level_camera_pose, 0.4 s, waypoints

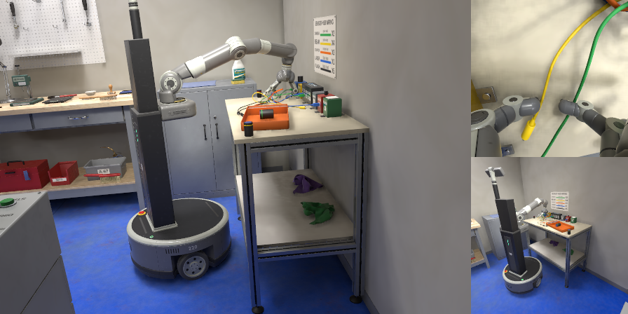R 267 407 2454, -15 99 6, -99 -15 6, 26, tips 0 -26 158, 30 125 157, 0 23 160, -30 122 159. Base. Camera 1274, -2 30 95, 100 8 0
R567602864485599506401485506026t500500500i500500500m500500500r500500500 B500500500

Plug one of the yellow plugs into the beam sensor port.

R567602870485599506401485506025t500501500i500501499r500503497
